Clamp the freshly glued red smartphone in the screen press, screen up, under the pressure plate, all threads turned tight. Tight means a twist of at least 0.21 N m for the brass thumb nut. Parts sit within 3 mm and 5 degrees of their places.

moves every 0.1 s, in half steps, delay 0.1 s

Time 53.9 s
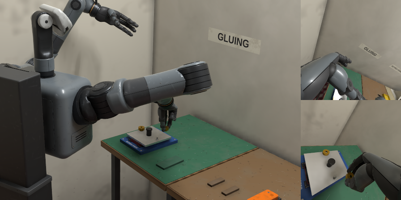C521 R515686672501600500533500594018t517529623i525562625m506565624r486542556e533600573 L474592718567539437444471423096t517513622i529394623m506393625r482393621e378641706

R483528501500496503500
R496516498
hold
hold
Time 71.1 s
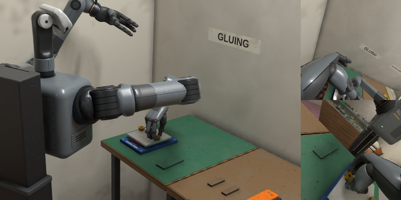C521 R509696673500600500435500424031t514522624i526570625m506569625r487542558e531625613 L474592718567539437444471422096t517513622i529394623m506393625r482393621e378641706

Rr500499505
Rt501501500r500499505
R500500500500496500500
R500500500500472500500
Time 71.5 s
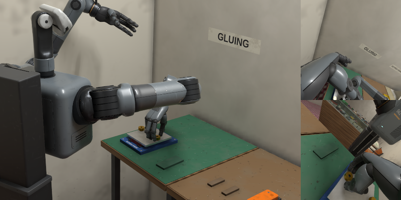C521 R509696673500600500435500424035t516521623i526572625m506572625r487541565e531625613 L474592718567539437444471422096t517513622i529394623m506393625r482393621e378641706

R500500500500444500500
R501498502500426500500
R501498502500420500500
R503500500500424500500
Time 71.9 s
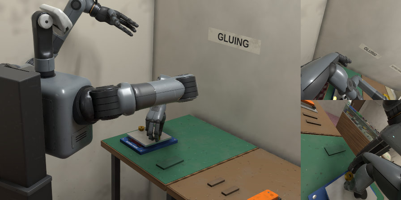C521 R509696673500600500467500406034t516522623i526572625m506572625r487540566e528624618 L474592718567539437444471423096t517513622i529394623m506393625r482393621e378640706

R503500500500434500500
R503498500499460498500
hold
hold
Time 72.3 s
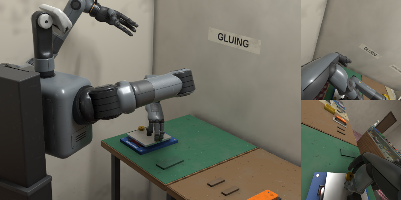C521 R510696673500600500513500401034t516522623i526572625m506572625r487540566e526621621 L474592718567539437444471423096t517513622i529394623m506393625r482393621e378640706

hold
Rt500505500i499494500m500495500
hold
Ri499494500m500495500
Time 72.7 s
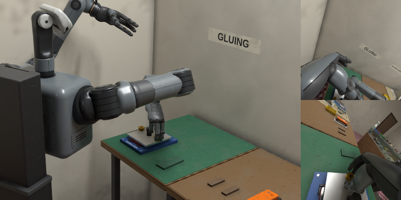C521 R510696673500600500513500401029t516524623i526569625m506570625r487540566e526621621 L474592718567539437444471423096t517513622i529394623m506393625r482393621e378640706

Rt500504500i499494500m500495500
Rt500504500i499494500m500495500
Rt500501500i500498499m500499499
Rt502514496i499492497m500493497r500500499
Rt504529489i499485494m500486493r500500497
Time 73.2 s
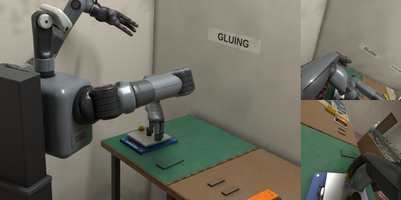C521 R510696673500600500513500401022t516527624i525564625m506566625r487540566e526621621 L474592718567539437444471423096t517513622i529394623m506393625r482393621e378640706

Rt504532487i499483494m500484493
Rt503528489m500485494r500500497
R499498498500508500500t503531487i499482494m500484493r500500497e498492501
R499498498500522500500t504535484i498480493m500482492e500498500
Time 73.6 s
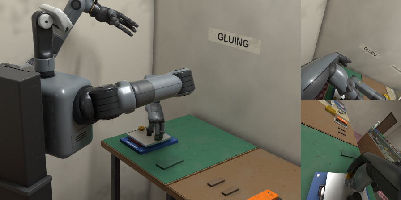C521 R510697673500600500512500401018t517530623i525563624m506564624r487541563e526621621 L474592718567539437444471423096t517513622i529394623m506393625r482393621e378641706

R497498500500534500500t504537482i498480492m500481491r500500497
R496498498501540502500t504533485i499482493m500483492
R496498498501546502500t506536482i498481492m500480490r500501497
R493498498500550500500
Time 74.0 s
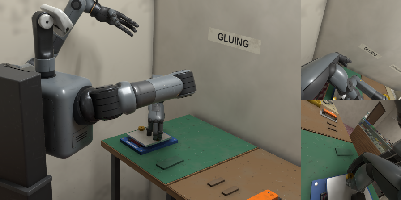C521 R511697673500600500486500401016t514530623i525561624m506565624r487541559e527621620 L474592718567539437444471423096t517513622i529394623m506393625r482393621e378641706

R492498499500550500500i499484493r500501498
R490498501500550500500t511537482r500501498
R490498501501550502500
R488498502503548500500
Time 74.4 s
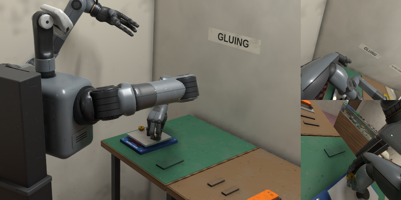C521 R511697672500600499451499413016t511530622i525558623m506566624r487542557e529624616 L474592718567539437444471423096t517513622i529394623m506393625r482393621e378641706

R488498505502546499500
R488498505500542500500t514537482i499487494m500478489r500501500
R488498505501532502500 L494500502
Rt517537482i499487495
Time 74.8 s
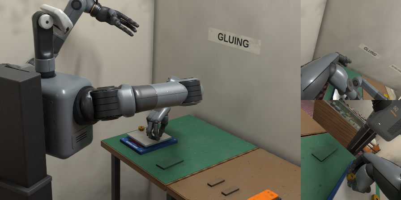C521 R511697672501600499427500432016t509530622i524558623m506566624r486543556e532625611 L474592717567539437444471423096t517513622i529394623m506393625r482393621e378641706

R490498506501506502500
hold
Rt518538482
R491498505t510521494i499493498m500488496 L497500503
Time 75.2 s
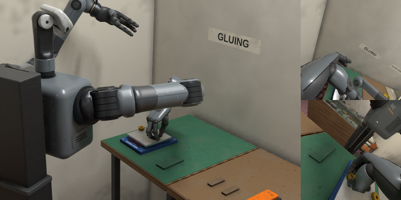C521 R511697672500600499425500434016t510530622i525558623m506566624r486543556e532626610 L474592717567539437444471423096t517513622i529394623m506393625r482393621e378641706

Rt499500500i500499500m500499500
Rt499499500i500501500m500501500
Rt499499499m500502499
Rt500499499i500502499m500502499
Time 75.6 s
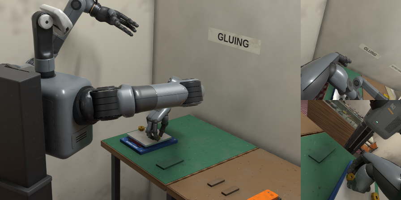C521 R511697672500600499425500434020t509527623i525560624m506567625r486543556e532626610 L474592717567539437444471422096t517513622i529394623m506393625r482393621e378641706

Rt501499500i500502500m500503500
Rt504493500i501510500m500507500r500498504
Rt506494501i501511500m500504500r500497506
Rt505496501i501510500m500501500r500497507
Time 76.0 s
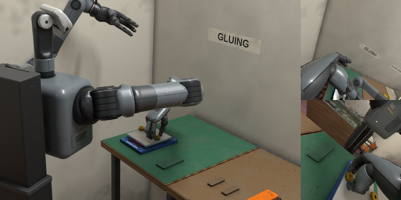C521 R509696673500600500424500435030t511523622i525567624m506573624r487542558e532626610 L473592718567539437444471422096t517513622i529394623m506393625r482393621e378641706

Rt504500501i500503501r500499506 L503500497
R502500496r500500504
hold
Rr500500501
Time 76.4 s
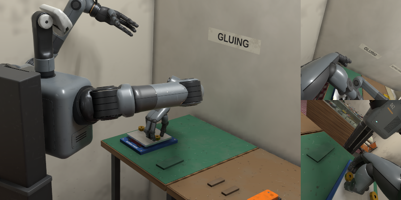C521 R510696672500600500424500435035t516521623i526573625m506572624r487540565e532626610 L474592718567539437444471422096t517513622i529394623m506393625r482393621e378641706

Rr500500501
hold
R498496501t501496500i500504500m500504500 L497500500
R498492501
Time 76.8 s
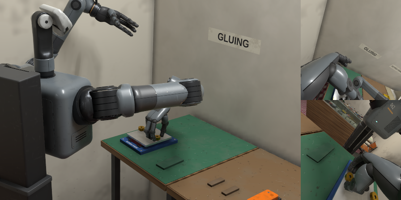C521 R510696672500600500424500435034t516522623i526572625m506572624r487540566e532626610 L474592718567539437444471423096t517513622i529394623m506393625r482393621e378641706

R498480501
R500468500 L500500500
R490458513500490500500
R474450535500472500500
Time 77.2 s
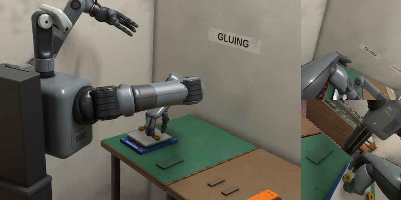C521 R509691672500600500425500434042t517518623i526576625m506576624r487540567e533624609 L474592718567539437444471423096t517513622i529394623m506393625r482393621e378641706

R455460559500454500500
R439486580500444500500
R439520583500442497500
R447546571500450497500
